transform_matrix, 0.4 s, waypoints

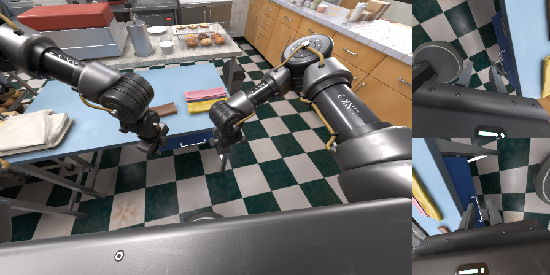R 475 -94 875, 45 5 -89, -89 -11 -45, 30. L 430 144 952, 22 2 -98, 85 -49 18, 37. Base. Head -6 54. Camera 123 -7 1423, 58 -6 -81, -10 -100 0
right matrix: 0.121 -0.887 0.446 0.475 -0.993 -0.111 0.049 -0.094 0.006 -0.449 -0.894 0.875; gripper: 0.030
left matrix: 0.473 0.854 0.217 0.430 0.872 -0.489 0.023 0.144 0.126 0.178 -0.976 0.952; gripper: 0.037
base: 0.000 0.000 0.000
head: -0.099 0.948

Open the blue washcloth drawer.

right matrix: 0.105 -0.796 0.596 0.496 -0.994 -0.085 0.062 -0.048 0.002 -0.599 -0.801 0.830
left matrix: 0.814 0.543 0.204 0.441 0.551 -0.834 0.023 0.178 0.183 0.094 -0.979 0.963; gripper: 0.042
head: -0.100 0.947
